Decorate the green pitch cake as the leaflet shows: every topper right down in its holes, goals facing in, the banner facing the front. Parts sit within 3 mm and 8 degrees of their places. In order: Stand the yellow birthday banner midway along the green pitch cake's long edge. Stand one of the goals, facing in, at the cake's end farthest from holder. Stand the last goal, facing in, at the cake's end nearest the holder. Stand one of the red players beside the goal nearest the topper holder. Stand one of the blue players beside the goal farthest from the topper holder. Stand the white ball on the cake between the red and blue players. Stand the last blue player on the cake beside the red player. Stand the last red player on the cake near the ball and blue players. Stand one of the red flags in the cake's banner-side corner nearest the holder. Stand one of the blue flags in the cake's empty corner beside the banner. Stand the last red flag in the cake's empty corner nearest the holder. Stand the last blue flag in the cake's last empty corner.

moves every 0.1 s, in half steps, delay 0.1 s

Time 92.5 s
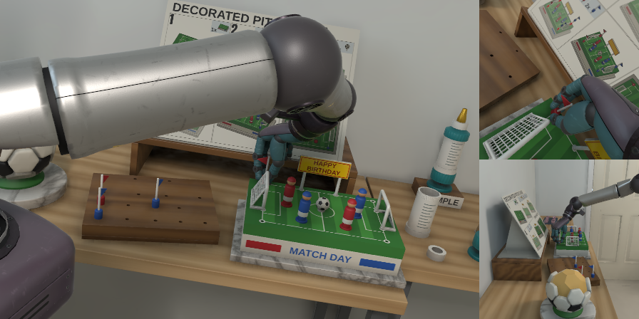C523 R529612490495600501454497589006t515536624i524556625m506558624r490542559l478540554e518532389

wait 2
R497498499t500503500i500498500m500499500
R497496499t500499500i500499500m500499500
R497494499t500498500i500502500m500502500
R499490498t500496500i500505500m500504500
R498470497t500490500i501513500m500512500r500500502l500500501
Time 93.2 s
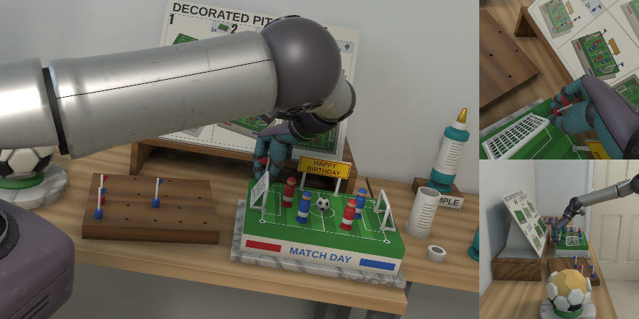C523 R529612490495600500454497589009t515534624i524557626m506559625r490542559l478540554e517532389

R496448498t500489500i500514500m500512501l500500502
R491418496t500492500m500507501
R479404491i499504500m500502500r500500502l500500502e489446481
R449422476500498500500r500500502
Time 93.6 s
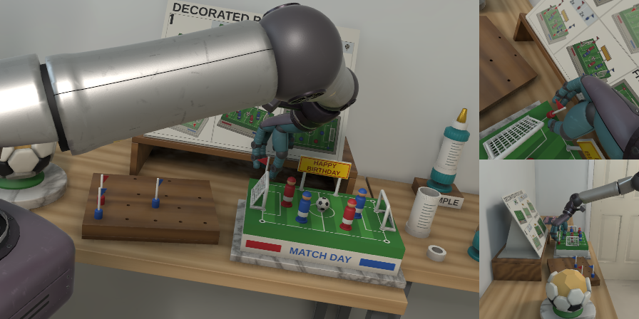C523 R528603489495600501454497589032t515523624i524571626m506571626r490542561l478540556e516525387

R417454460499494498500r500500502l500500502
R391488449497492499500r500500502
R383504447497492499500r500500502
R380512446498494501500l501500501
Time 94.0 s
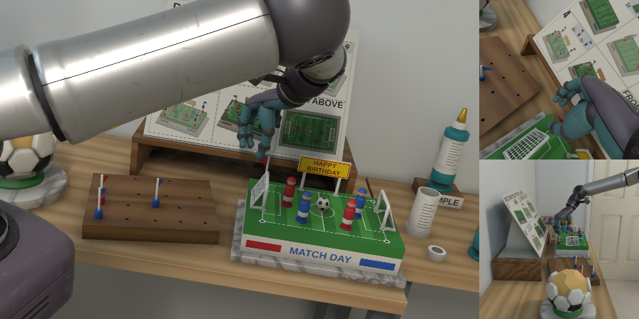C523 R515596483496600500451498587033t515523625i524571626m506570625r490542564l478540558e514514379

R380512446500494500500r500499501
R379512445500492500500r500499501
R379514445500492500500l500499501
R380514446500492500500r500499501
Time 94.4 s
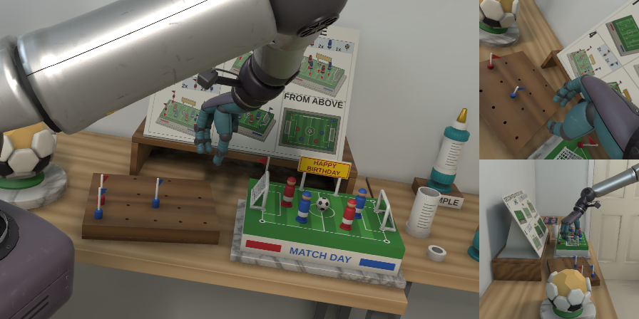C523 R496598474496600499448499585033t515523625i524571626m506570625r490541565l478540558e511506373

R382514445500494500500
R382514445499492498500l501499501
R382518445497492499500
R383522447497492499500l501500500
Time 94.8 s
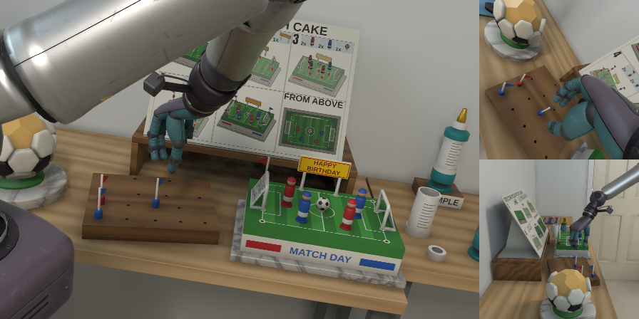C523 R474601464497600499444499583033t515523625i524571626m506570625r490540566l479539560e506499372

R388528449498494501500
R407532458500494500500
R431534468
R461524481
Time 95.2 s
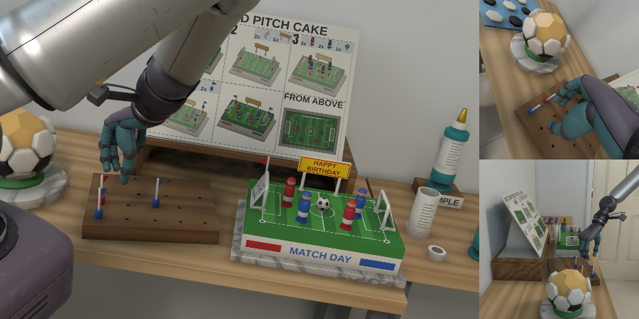C523 R459605457497600498441500581033t515523625i524571626m506570625r490540566l479539559e502496377

R480512489
R494504494
hold
hold
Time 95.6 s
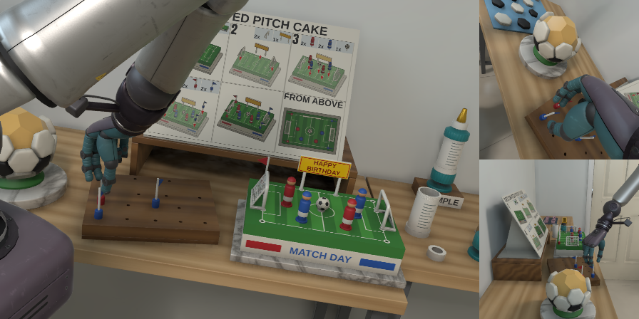C523 R455608455497600498441500581033t515523625i524571626m506570625r490540566l479539559e502496378

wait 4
R502500499
hold
hold
hold
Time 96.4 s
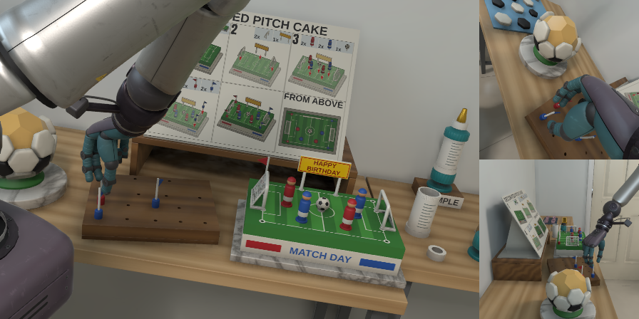C523 R455608456497600498441500581033t515523625i524571626m506570625r490540566l479539559e502496378

hold
R497526499500498500500t500506500i500494500m500495500
R497554502
R497572502i500493500
R498572501t500505500i500494500m500495500
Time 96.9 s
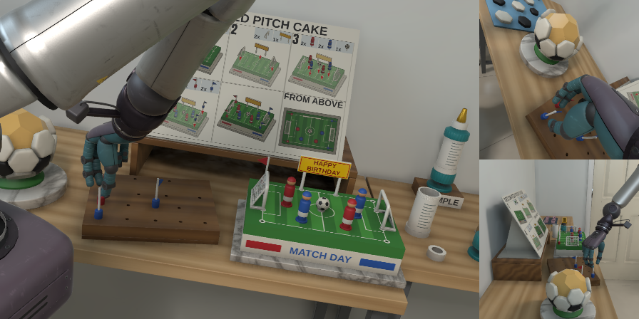C523 R455613456497600498440500580023t515528625i524566626m506566625r490540566l479539559e504500382

R499552498t500504500i500494500
R499534498t500504500i500493500m500495500
R499516498t500505500i500493500m500495500
Rt500505500i500493499m500495500
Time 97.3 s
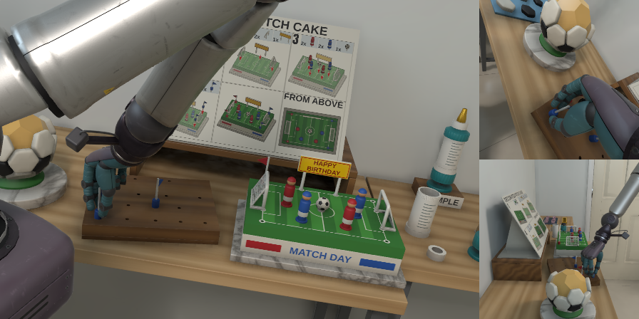C523 R455622456497600498440500580011t515533625i524557626m506560625r490540566l479539559e506505387

Rt500505500i500493499m500495500
Rt500500499i499498499m500495500
Rt500505498i499497499m500499499
Rt501508497m500499498r500500497l500500498
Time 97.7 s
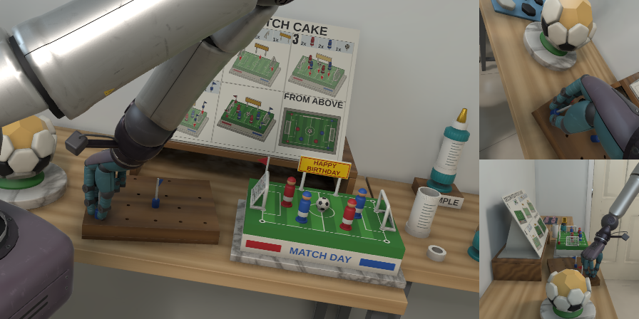C523 R455622456497600498440500580007t515533625i524554626m506557626r490540566l479539559e506505387

Rt501508498m500500499
Rt501506499m500498499r500500497l500500497
Rr500500497
Ri499496499l501501498
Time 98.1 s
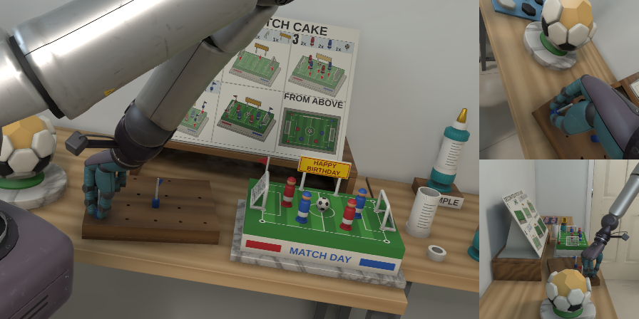C523 R455623456497600498440500580006t515535624i524554626m507558625r490540563l479539557e506505387

hold
Rr500501498l500501498
R499484498
R499460498t501506498
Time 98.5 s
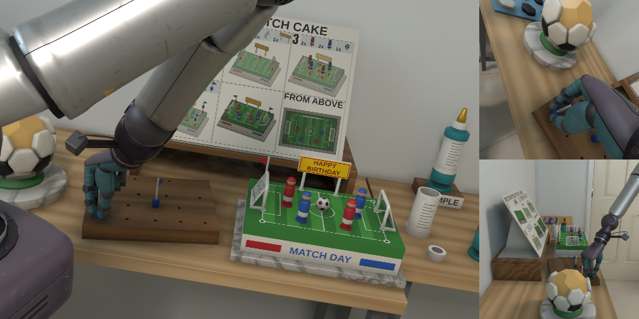C523 R455622456497600498440500580006t515535625i524554626m507558625r490541560l478540554e506505387

R512430500500504500500r500501499
R535408505500514500500
R570404513500522500500
R599416520500530500500
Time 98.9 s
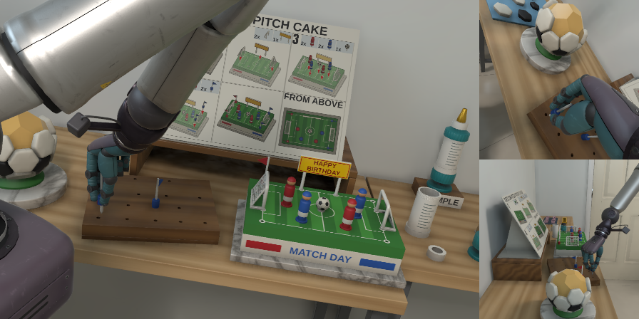C523 R460609457497600498445500584006t515535624i524554626m507558625r490541559l478540554e503497378

R617434523501534502500
R628448526501536502500
R632456526501536502500
R635460527500536500500
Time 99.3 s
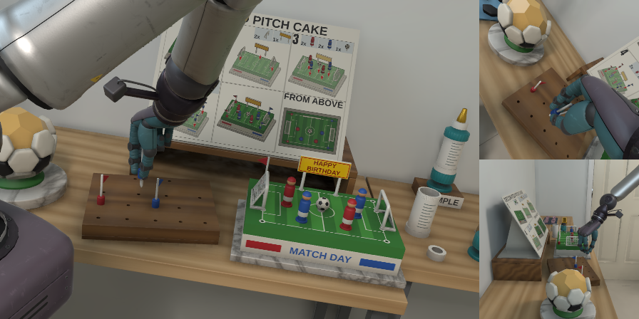C523 R480599462496600499463499593006t515535624i524554626m507558625r490541559l478540554e502494369

R635464527500536500500
R635468527500536500500
R636470529500536500500
R635472527500536500500
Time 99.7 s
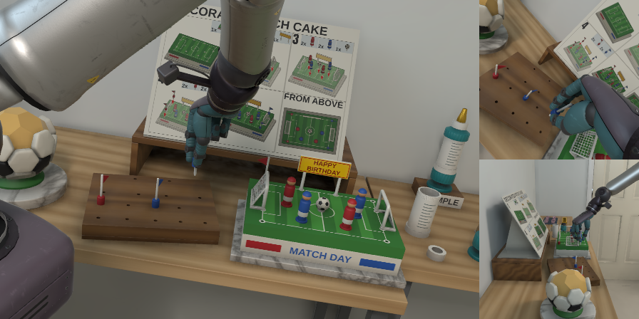C523 R500595466495600500480499598006t515535624i524554626m507558625r490541559l478540554e503494368

R636472529502536499500
R635474527502536499500
R636476529502536499500
R636480529500536500500
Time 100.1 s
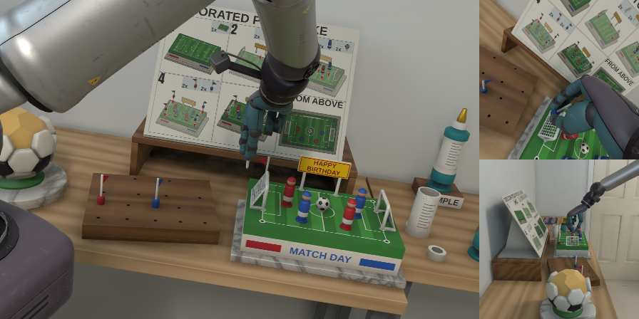C523 R523590472495600501501499600006t515535624i524554626m507558625r490541559l478540554e504496371

R636482529500536500500
R636486529500536500500
R636492529501536497500
R636498529501536497500
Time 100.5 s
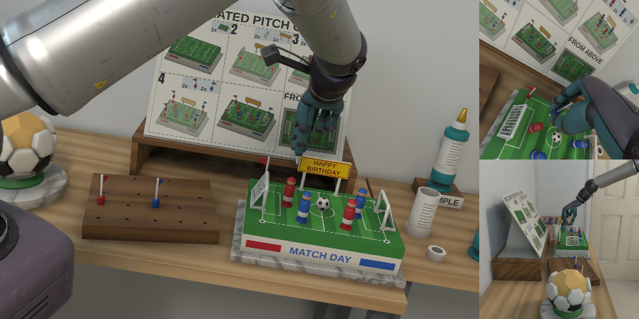C523 R549588478495600502524499597006t515535624i524554626m507558625r490541559l478540554e506502379

R636506529501536497500
R636518529500536500500
R626538527500536500500
R613562525500536500500
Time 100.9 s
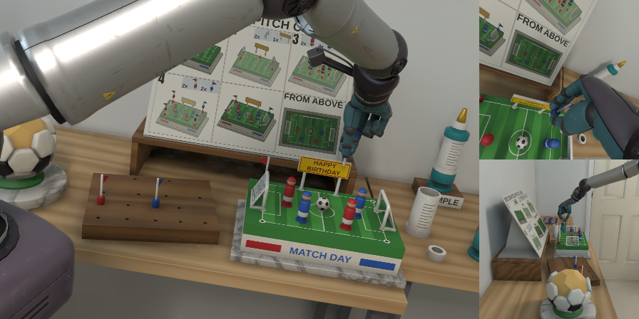C523 R569589482495600503541499591006t515535624i524554626m507558625r490541559l478540554e510514391

R586578518501532497500
R554584511501526497500
R526570506501518497500
R510542501
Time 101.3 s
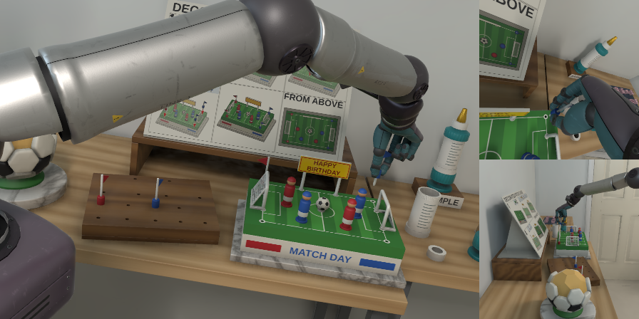C523 R583602486496600504557500582006t515535624i524554626m507558625r490541559l478540554e512528399

hold
hold
hold
hold
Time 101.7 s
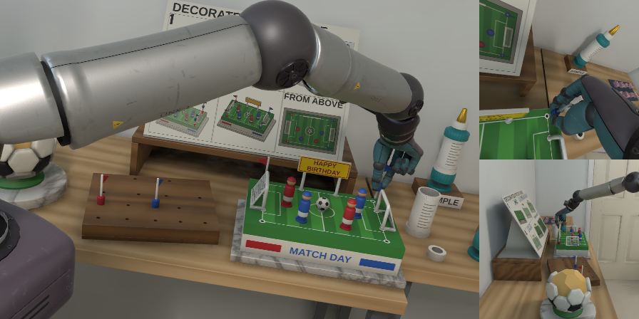C523 R584606486496600504559499581006t515535624i524554626m507558625r490541559l478540554e512530400

hold
hold
R496498498
R495496498
Ri498496498m499497499
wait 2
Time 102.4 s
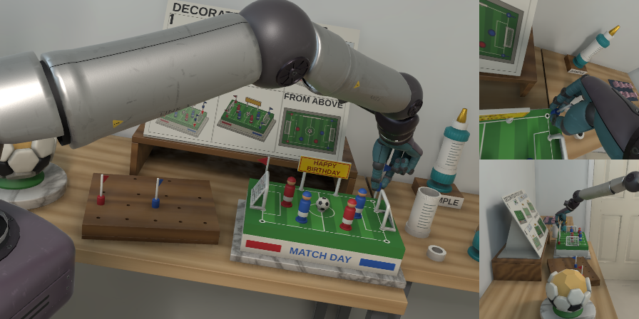C523 R584605486496600504559499581006t515535624i524554626m506558625r490541559l478540554e512529400

hold
R497500499
R496504498502502499500
R495508498
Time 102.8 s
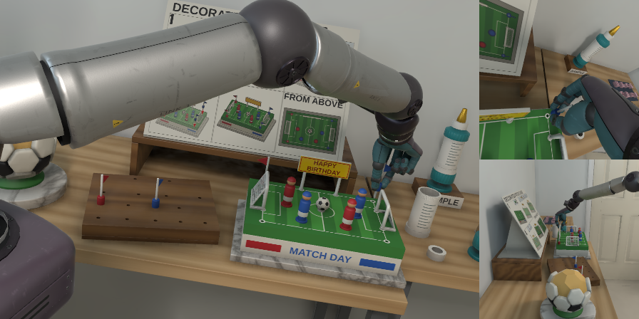C523 R584606486496600504559499581006t515535624i523554626m506558625r490541559l478540554e512529400

R497510499
R497512499
R497514499
R497514499
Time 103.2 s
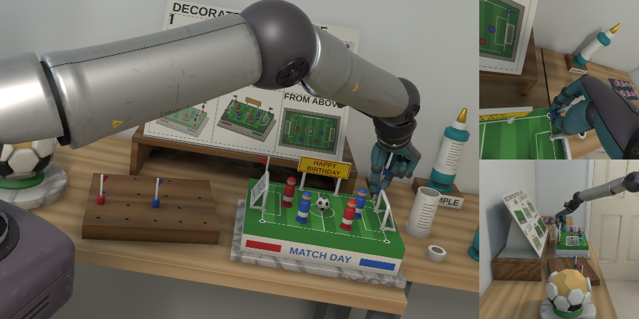C523 R584608486497600505560498580006t515535624i523554626m506558625r490541559l478540554e512530400

R497512499
R497512499
R497512499
R497512499
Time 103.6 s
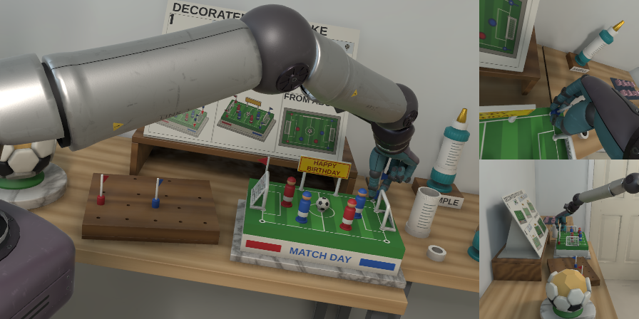C523 R584610486497600505560498580006t515535624i523554626m506558625r490541559l478540554e512531400

R499512498
R499510498
hold
hold
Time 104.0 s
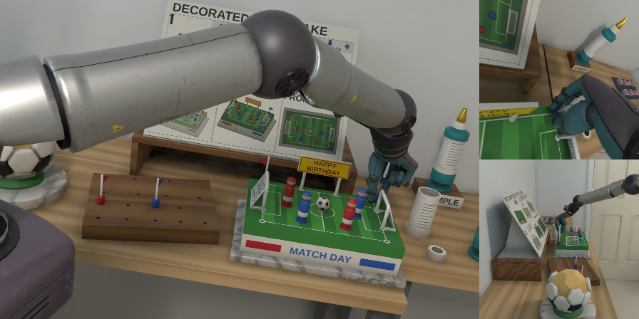C523 R584612486497600505560498580006t515535624i523554626m506557625r490541559l478540554e512532400

R496500498t500504499i500497499
R496498498t500501500i500499500m500499500
R496496498t500499500i500501500m500501500e502500495
R497490499t500497500i500503500m500503500e502500495
R499470498t500495500i500505500m500505500
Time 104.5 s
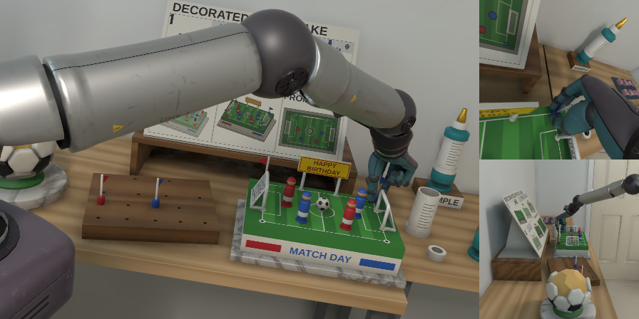C523 R584612486497600505560498580008t515533624i524555626m506558625r490541559l478540554e513532400

R497442499t500487500i500518500m500514500r500500502l500500502
R492408498502502499500t500491500i500515500m500511500r500499505
R477390497500506500500i500510500
R445396492500510500500i500502500r500499503l500500502
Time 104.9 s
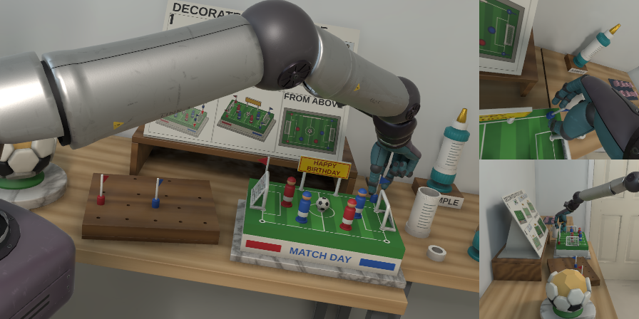C523 R583600486497600505561498580033t514523624i524571626m506571625r490540563l478540556e511524398

R408420488499514498500r500500502
R378454484499516498500m501500500r500500502l500500502
R366478482498518501500
R362498479498518501500
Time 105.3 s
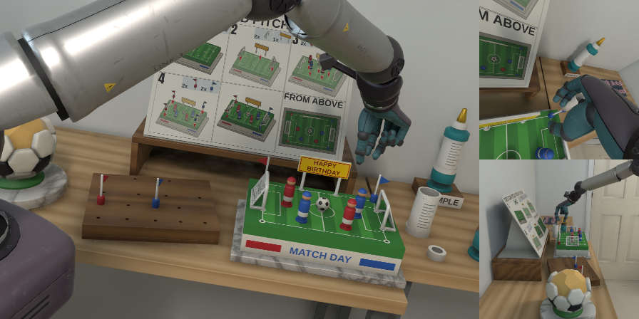C523 R569590484498600505566497575034t515523624i524571626m506571625r490540566l478540558e499502396

R362508479498518501500l501499502
R362512479498518501500
R362514479498518501500l501499501
R363514481498518501500
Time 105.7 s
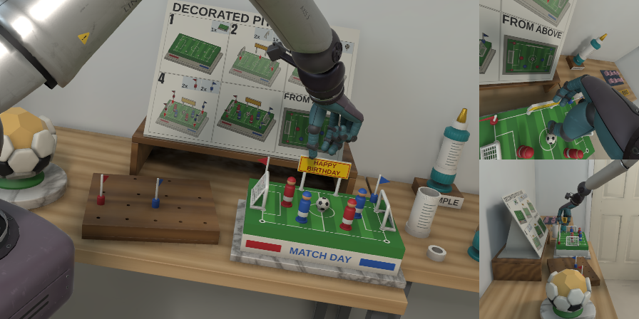C523 R543592481498600505575498567034t515523624i524571626m507571625r490540566l479539560e481489401

R363516481498518501500
R365514480498518501500
R365516480498518501500
R365514480498518501500
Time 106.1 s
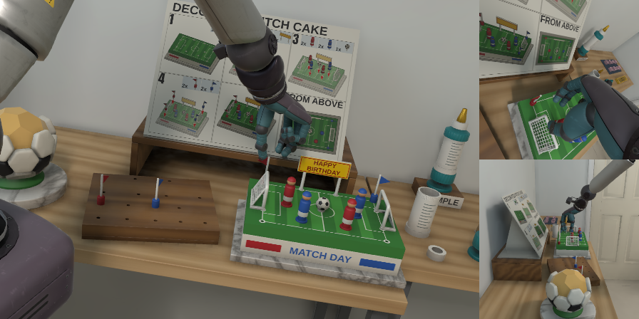C523 R523594478498600505580499559034t515523624i524571626m507571625r490540566l479539560e458483409

R363516481498518501500
R363516481500518500500
R363516481500518500500
R364518483498518501500
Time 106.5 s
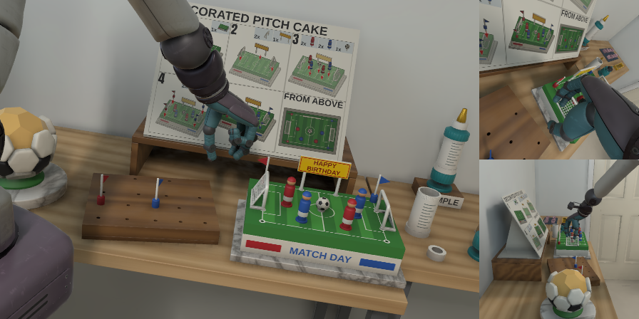C523 R501597475498600504586499551034t515523624i524571626m507571625r490540566l479539560e432483412

R364518483498518501500e363520490
R364522483498518501500e369524484
R366522482497518499500e375528474
R367526481497518499500e382532470
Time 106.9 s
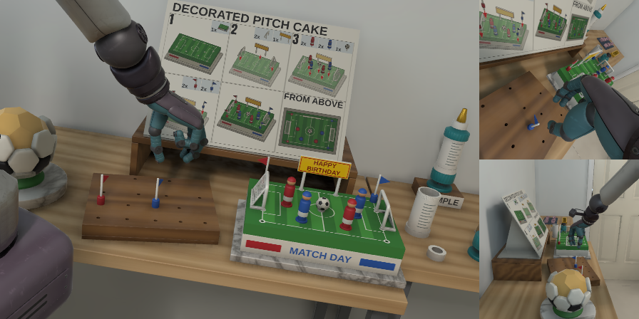C523 R478600472498600504591500541034t515523624i524571626m507571625r490540566l479539560e410486410

R372528481500518500500e393534469
R391532482500514500500
R414532487500512500500
R449524492
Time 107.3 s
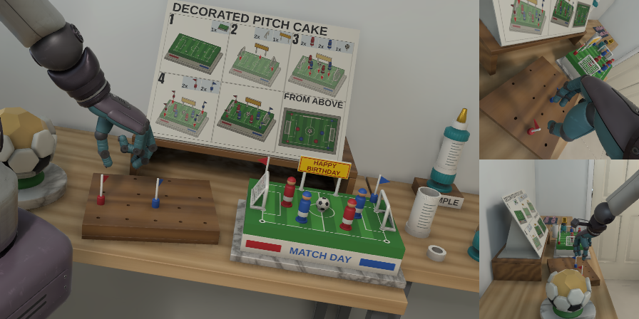C523 R458605469499600504595499532034t515523624i524571626m507571625r490540566l479539560e394492405

hold
hold
hold
hold
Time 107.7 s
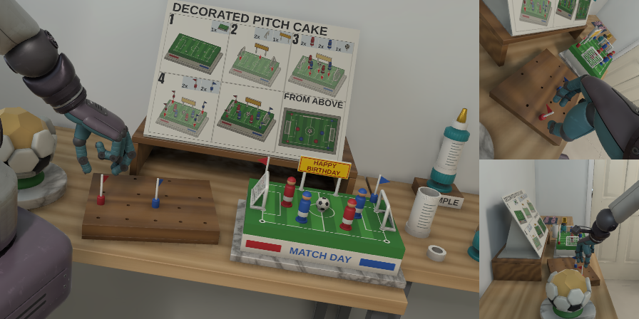C523 R453608468499600504595500530034t515523624i524571626m507571625r490540566l479539560e391494405

hold
hold
R503500498
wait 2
R502498496
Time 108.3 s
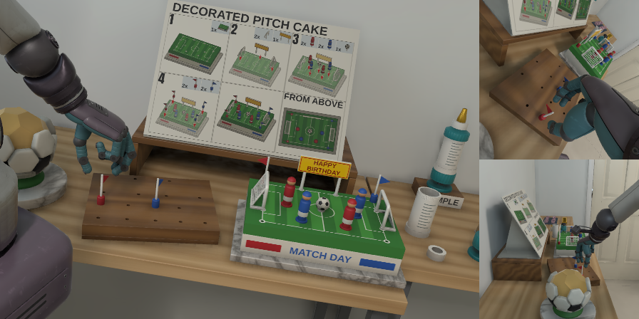C523 R453608468499600503595500530034t515523624i524571626m507571625r490540566l479539560e391494405

hold
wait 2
R502528499t500505500i500494500m500495500
R502556499499498503500
R502576499t500505500i500493500m500495500
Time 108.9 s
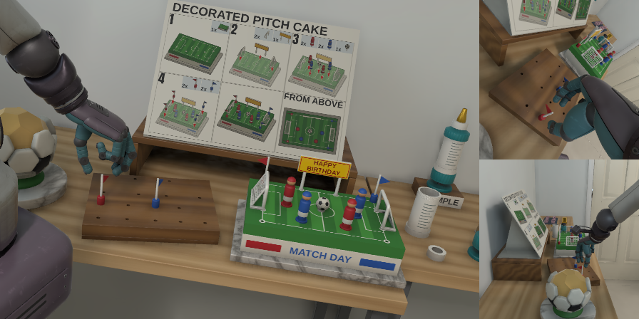C523 R453611468499600503595500530026t515526624i524567626m507567625r490540566l479539560e391496407

R499574498t500505500i500493499m500495500
R501554497t500504500i500493499m500495500
R501534497t500504500i500494500m500495500
R501516497t500504500i500496500m500495500
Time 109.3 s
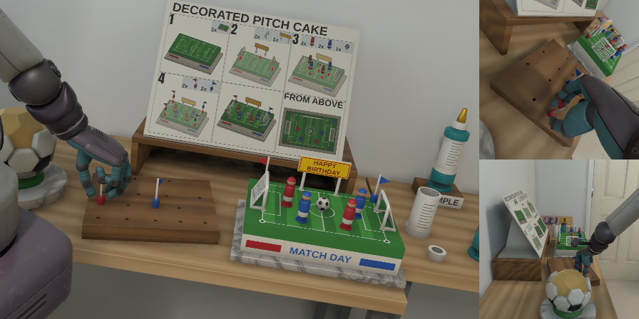C523 R453622468498600503595501531014t515531624i524559625m507562625r490540566l479539560e389503413

Rt500505500i500495500m500495500
Rt500505500i500495500m500495500
Rt501500500i500498500m500495500
Rt500503499i499498499m500499499
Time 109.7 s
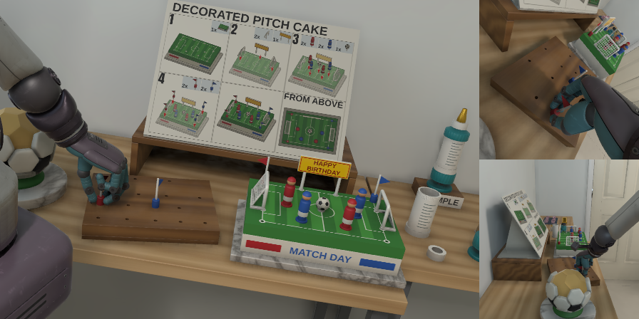C523 R453623468498600503595501531008t515534625i524555626m507557626r490540566l479539560e389504414

Rt501507497i499497498m499498498r500500498l500500498
Rt500507498i499498499m499499499r500500497
Rl500500497
Rt500504499r500500497
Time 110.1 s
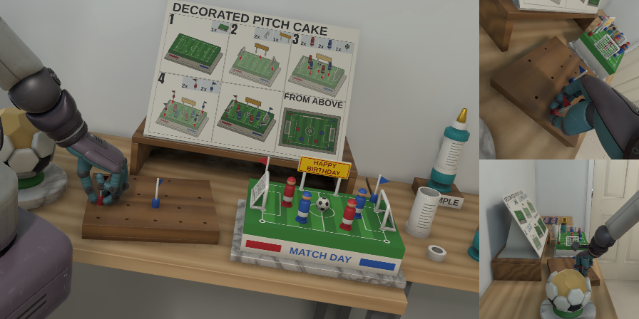C523 R453623468498600503595501531007t515535624i524556625m506557625r490540564l479539558e389504414

Ri499497499l500501498
Rm500498499r500501498
hold
R502484499
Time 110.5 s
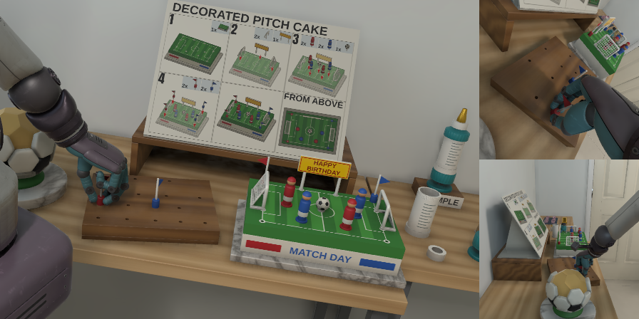C523 R453623468498600503595501531007t515535624i524556626m506557625r490541561l478540555e389504414

R502460499r500501499l500500499
R509432495502494499500
R519410494502484499500t500505499i499496499
R541412488502466499500
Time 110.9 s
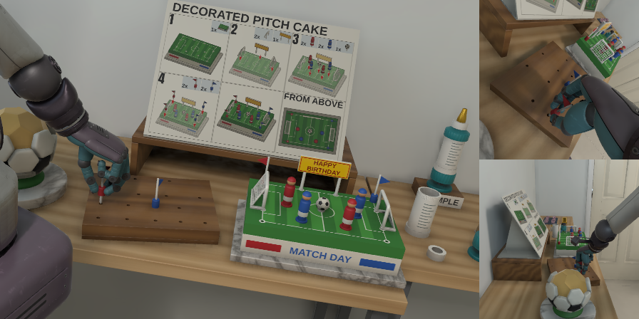C523 R455612468499600503594500535007t514534624i524556626m506557625r490542560l478540555e391497409

R566432483500448500500m500498499r500500499
R587458476500434500500
R598478474500428500500
R601484475502426499500l501500499e667444499
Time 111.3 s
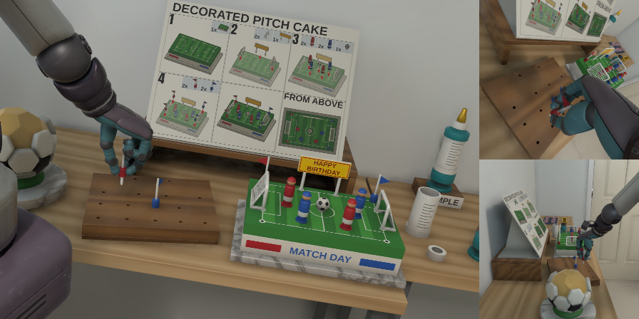C523 R467605465498600502578501563007t514534624i523555626m506557625r490542560l478540554e410484406

R601486475502426499500e667458495
R598488474502426499500e658472491
R598490474502426499500e648486490
R600490473502426499500e631500497
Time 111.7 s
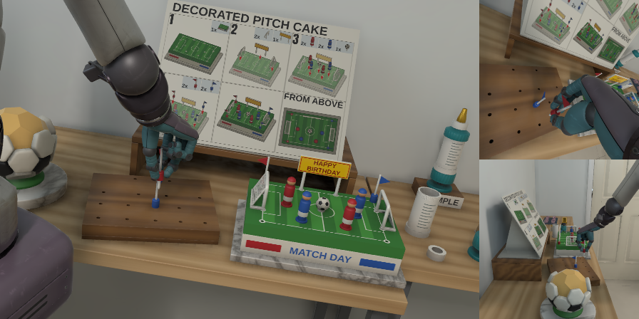C523 R483603462498600502545499589007t514534624i523555626m506557625r490542559l479540554e437478406

R602490472502426499500e614514507
R602492470500426500500e599528520
R601494471500426500500
R601496471500424500500
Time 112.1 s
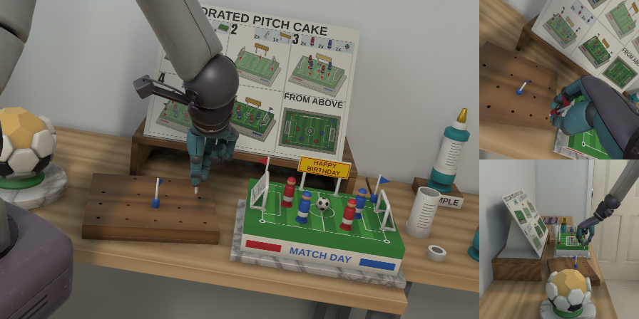C523 R500602458498600502504498600007t514534624i523555626m506557625r490542559l479540554e454481408

R599496472500424500500
R601500471499426498500
R601504471499426498500
R588512473500434500500
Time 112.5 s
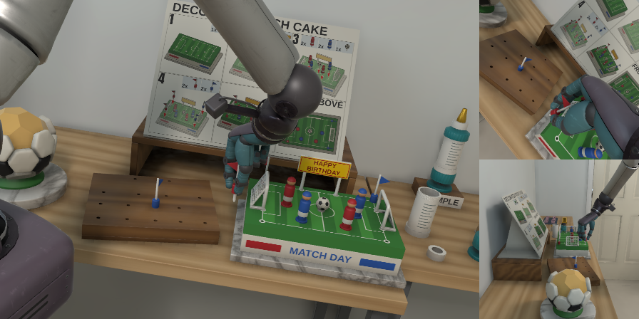C523 R517602454498600500461499592007t514534624i523555626m506557625r490542559l479540554e470491413

R569522479500448500500
R545524486500466500500
R522518494
hold
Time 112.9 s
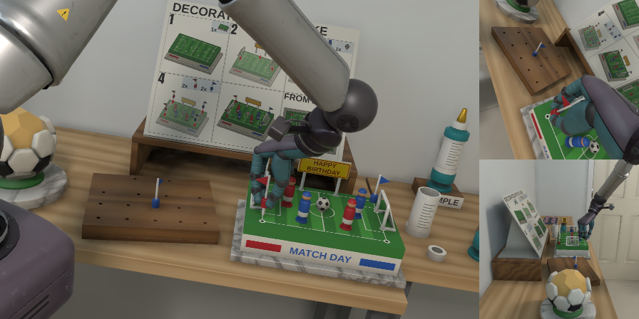C523 R527605452498600500440499580007t514534624i523555626m506557625r490542559l479540554e480500415

hold
hold
R499498498
hold
hold
R497498499
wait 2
